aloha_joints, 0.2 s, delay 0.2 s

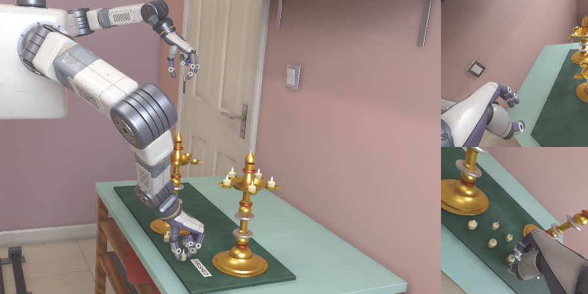R joints 62 66 -120 115 -6 -40 97, 396 -284 829, 0 0 -100, 98 18 0, 4, tips 15 34 124, 16 61 125, 7 44 69, -10 40 60, -21 39 55. L joints 102 60 -87 112 86 -66 26, 538 200 1233, 0 0 -100, -87 50 0, 36, tips 15 -21 125, 24 -72 126, 6 -73 126, -10 -40 66, -22 -39 60. Torso joints 825. Base. Camera -83 -1474 1440, 41 88 -24, 91 -40 8
[1.787, 1.041, -1.518, 1.962, 1.496, -1.158, 0.454, 0.38, 0.015, -0.021, 0.125, 0.024, -0.072, 0.126, 0.006, -0.073, 0.126, -0.010, -0.040, 0.066, -0.022, -0.039, 0.060, 1.078, 1.160, -2.092, 2.010, -0.101, -0.703, 1.701, 0.04, 0.015, 0.034, 0.124, 0.016, 0.061, 0.125, 0.007, 0.044, 0.069, -0.010, 0.040, 0.060, -0.021, 0.039, 0.055, 0.825, 0.000, 0.000, 0.000]

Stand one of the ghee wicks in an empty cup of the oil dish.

[1.787, 1.041, -1.518, 1.963, 1.497, -1.158, 0.453, 0.38, 0.016, -0.021, 0.125, 0.024, -0.073, 0.126, 0.006, -0.072, 0.126, -0.010, -0.040, 0.066, -0.021, -0.039, 0.059, 1.157, 1.224, -2.091, 2.124, 0.008, -0.744, 1.594, 0.00, 0.016, 0.042, 0.122, 0.017, 0.053, 0.123, 0.007, 0.045, 0.065, -0.010, 0.041, 0.058, -0.021, 0.040, 0.053, 0.825, 0.000, 0.000, 0.000]
